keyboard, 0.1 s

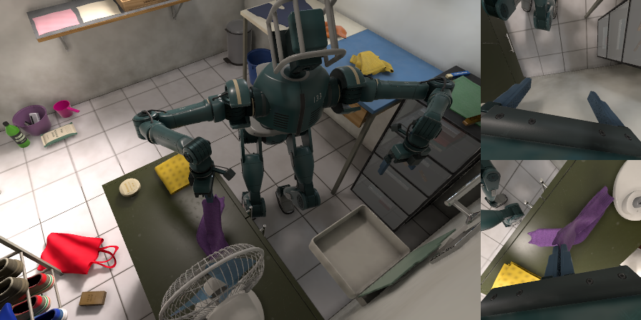R -102 803 454, 8 99 -14, -6 -14 -99, 3. L 558 835 591, 0 100 -1, 98 0 19, 110. Base. Camera 1754, 0 80 60, 100 1 0

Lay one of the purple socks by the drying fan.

R> d2 f15 w13 i2 z2
